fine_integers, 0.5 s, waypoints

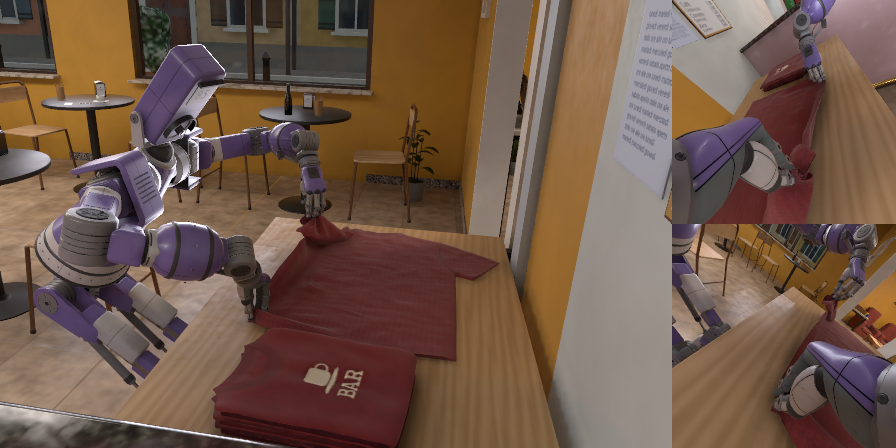R 443 -228 17, 0 0 -100, 1 100 0, 0, tips 14 38 125, 20 52 126, 5 53 126, -13 48 122. L 492 185 127, 0 0 -100, -49 87 0, 0, tips 15 -38 125, 22 -52 126, 4 -49 125, -12 -47 122. Base. Camera 831 -1323 698, -16 92 -36, 98 18 3
44321,-22772,1712,152,31372,-52,0,1450,3771,12462,2023,5161,12598,493,5296,12571,-1250,4771,12225,49188,18503,12671,-7970,30347,-41,0,1505,-3800,12512,2151,-5239,12626,440,-4942,12495,-1240,-4689,12204,0,0,0

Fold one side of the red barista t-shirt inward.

44240,-23233,1623,157,31376,-62,1144,1522,2838,12302,2105,6788,12599,417,6910,12561,-1411,7215,12371,49122,18513,12625,-7961,30361,-26,58,1958,-7415,10646,1862,-2846,11531,486,-4061,11920,-1240,-4681,12203,-4,9,0
